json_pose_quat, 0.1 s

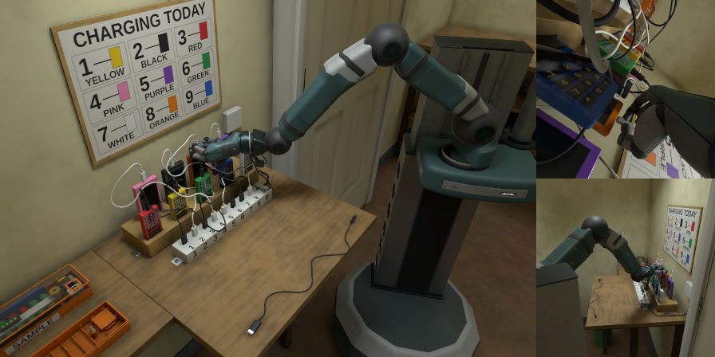R 196 -738 176, -41 -91 -9, 91 -41 3, 0, tips 14 37 106, 19 56 109, 7 45 62. Base. Camera 1083 -342 749, -79 -17 -59, -21 98 0
{"arm": {"position": [0.196, -0.738, 0.176], "rotation": [0.376, 0.627, 0.391, -0.559], "gripper": 0.000, "thumb": [0.014, 0.037, 0.106], "index": [0.019, 0.056, 0.109], "middle": [0.007, 0.045, 0.062]}, "base": [0.000, 0.000, 0.000]}

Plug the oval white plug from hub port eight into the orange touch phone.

{"arm": {"position": [0.195, -0.737, 0.171], "rotation": [0.368, 0.645, 0.395, -0.540], "thumb": [0.020, 0.057, 0.093], "index": [0.023, 0.036, 0.095], "middle": [0.007, 0.045, 0.063]}}
